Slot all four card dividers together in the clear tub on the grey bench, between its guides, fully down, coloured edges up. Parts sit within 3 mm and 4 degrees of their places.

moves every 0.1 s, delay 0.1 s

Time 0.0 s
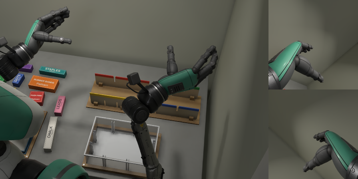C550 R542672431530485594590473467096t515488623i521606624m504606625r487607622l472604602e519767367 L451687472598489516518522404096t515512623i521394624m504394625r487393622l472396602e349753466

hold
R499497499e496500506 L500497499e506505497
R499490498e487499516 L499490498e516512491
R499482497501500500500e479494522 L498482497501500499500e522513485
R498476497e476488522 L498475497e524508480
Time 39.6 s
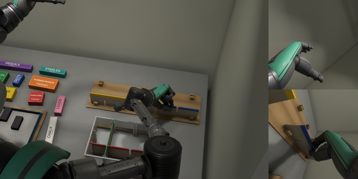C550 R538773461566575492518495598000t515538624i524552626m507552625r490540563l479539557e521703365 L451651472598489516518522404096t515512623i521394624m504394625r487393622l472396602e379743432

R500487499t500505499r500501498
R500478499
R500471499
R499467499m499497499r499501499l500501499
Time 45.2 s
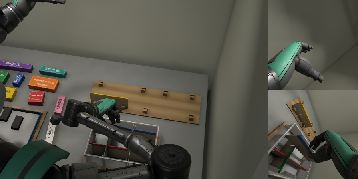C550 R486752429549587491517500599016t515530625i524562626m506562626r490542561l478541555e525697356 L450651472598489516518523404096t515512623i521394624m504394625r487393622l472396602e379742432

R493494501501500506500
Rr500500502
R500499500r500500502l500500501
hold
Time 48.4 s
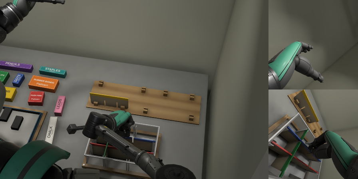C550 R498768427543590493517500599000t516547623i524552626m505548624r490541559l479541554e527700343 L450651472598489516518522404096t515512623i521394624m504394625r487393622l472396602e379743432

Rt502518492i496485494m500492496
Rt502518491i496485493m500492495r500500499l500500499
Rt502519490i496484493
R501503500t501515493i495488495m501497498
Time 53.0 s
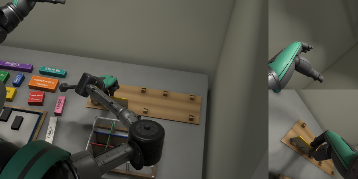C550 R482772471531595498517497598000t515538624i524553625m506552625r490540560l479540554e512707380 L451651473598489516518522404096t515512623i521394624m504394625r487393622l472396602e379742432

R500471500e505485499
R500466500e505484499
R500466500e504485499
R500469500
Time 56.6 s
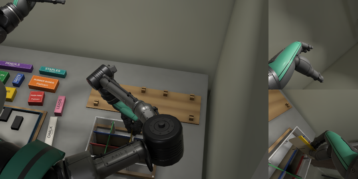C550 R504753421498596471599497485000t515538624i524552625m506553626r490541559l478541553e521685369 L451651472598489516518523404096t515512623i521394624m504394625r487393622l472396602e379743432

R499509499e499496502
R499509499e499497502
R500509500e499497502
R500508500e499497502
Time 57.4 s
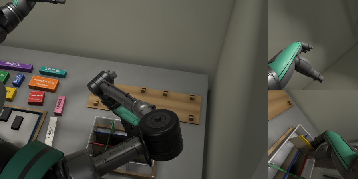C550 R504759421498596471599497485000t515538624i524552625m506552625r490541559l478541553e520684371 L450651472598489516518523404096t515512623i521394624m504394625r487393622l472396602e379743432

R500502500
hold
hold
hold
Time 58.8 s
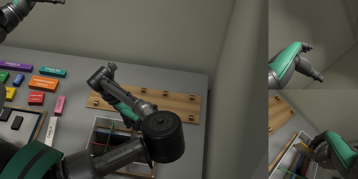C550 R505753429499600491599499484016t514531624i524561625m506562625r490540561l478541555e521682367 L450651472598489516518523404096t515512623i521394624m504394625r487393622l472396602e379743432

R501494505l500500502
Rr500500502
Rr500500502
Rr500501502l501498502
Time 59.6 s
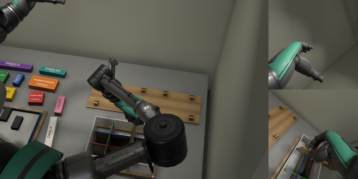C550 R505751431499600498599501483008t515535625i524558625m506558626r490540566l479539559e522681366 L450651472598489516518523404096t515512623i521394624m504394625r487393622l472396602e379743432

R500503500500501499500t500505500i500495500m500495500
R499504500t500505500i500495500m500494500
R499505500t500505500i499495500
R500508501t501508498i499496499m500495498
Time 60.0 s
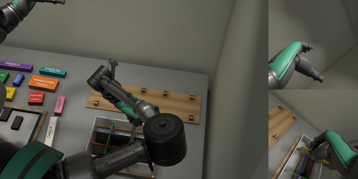C550 R505753431500600498598500483000t515540625i524553626m506552626r490540566l479539559e521682366 L450651472598489516518522404096t515512623i521394624m504394625r487393622l472396602e379743432

R500511502t502517493i498491496m499491495r500500497l500501498
R500511502t501511496i499495498m499495497l500500497e498502505
R500507501t501506498i499497499m499496499e498499504
R500501497t501507498i498497499m500496499r499501498l500500499
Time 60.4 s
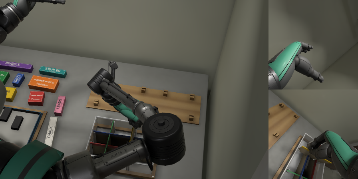C550 R505757432500600497598500483000t515544624i524551625m506551625r491540563l479539557e521683368 L451651472598489516518522404096t515512623i521394624m504394625r487393622l472396602e379743432

R499496492t501508497i498495498m500495498l500501499
R497495481t501507498i499496499m500496498
R495498474
R496506477t501508497
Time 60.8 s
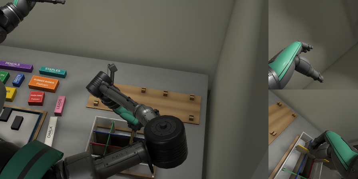C550 R504756425500600498598500483000t515543624i524551626m506550625r490541562l478540556e523683363 L450651472598489516518523404096t515512623i521394624m504394625r487393622l472396602e379743432

R497513486i499496498
R498517494t501510496i499495498m499495497
R499520498t500506498i499496499m500496498
R500520499m500496498
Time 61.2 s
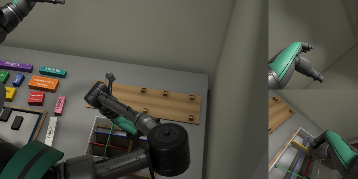C550 R503762422500600498598500483000t515544624i524551626m506551625r490541562l478540556e523685362 L450651472598489516518522404096t515512623i521394624m504394625r487393622l472396602e379742432

R500519500r500500501
R500516500
R500513501e499502504
R499509501t501507498
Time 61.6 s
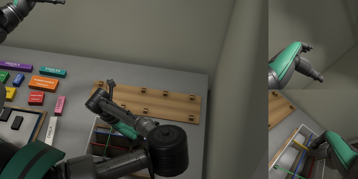C550 R504767421500600498598500482000t515543624i524550626m507550625r490541562l478540556e523688363 L451651472598489516518523404096t515512623i521394624m504394625r487393622l472396602e379743432

R499507500
hold
Rl500500501
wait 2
R500502500t501503499i500501500m499499499
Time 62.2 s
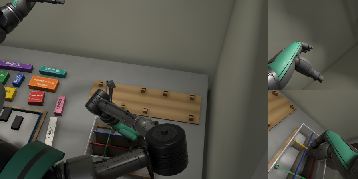C550 R503768422500600498598499483000t515544624i524551626m507551625r490541563l478540557e523687364 L450651472598489516518523404096t515512623i521394624m504394625r487393622l472396602e379743432

R500496500t500491501i501509501m500510501r500499501l501500501
R500486500t501482501i501519501m501518501r500499503l501499502
R499474499t500477501i500523500m500521501l501499503
R497465496t500480499m500517499r500500502l500500502
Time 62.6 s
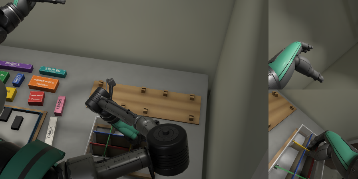C550 R503763421500600498598500483024t516528625i525568627m507567626r490540565l479539559e523686362 L451651473598489516518522404096t515512623i521394624m504394625r487393622l472396602e379743432

R495460492t499488499i499509498m499510499l500500501e502484489
R493457487i499504499e503482485
R491457483m500502500e502483485
R490461482e500478485
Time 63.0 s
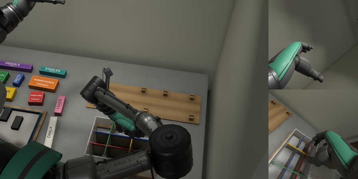C550 R501746416500600498598500483046t515517624i524577625m506577625r490540566l479539560e525679356 L450651472598489516518522404096t515512623i521394624m504394625r487393622l472396602e379743432

R490466484e498473488
R492476488e498479491
R495484492e498486494
R498493496e499493497
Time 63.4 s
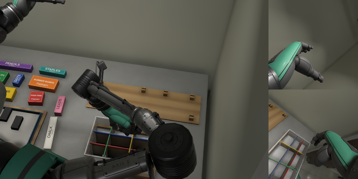C550 R497735411500600498599500483046t515516624i524578625m506578625r490540566l479539560e524671352 L450651472598489516518523404096t515512623i521394624m504394625r487393622l472396602e379743432

hold
hold
hold
hold
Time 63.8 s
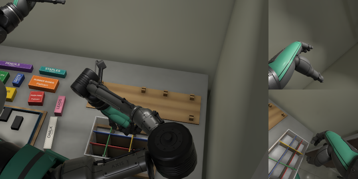C550 R497735411500600498598500483046t515516624i524578625m506578625r490540566l479539560e524670352 L451651472598489516518523404096t515512623i521394624m504394625r487393622l472396602e379743432

hold
hold
hold
hold
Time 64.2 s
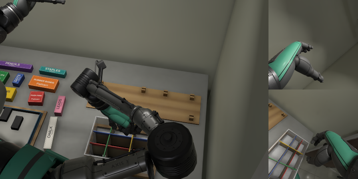C550 R497735411500600498598500483046t515516624i524578625m506578625r490540566l479539560e524670352 L450651472598489516518523404096t515512623i521394624m504394625r487393622l472396602e379743432

hold
hold
hold
hold
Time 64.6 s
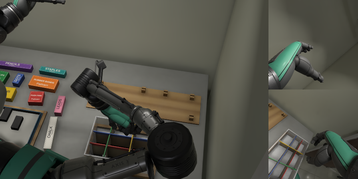C550 R497735411500600498598500483046t515516624i524578625m506578625r490540566l479539560e524670352 L451651472598489516518523404096t515512623i521394624m504394625r487393622l472396602e379743432

done
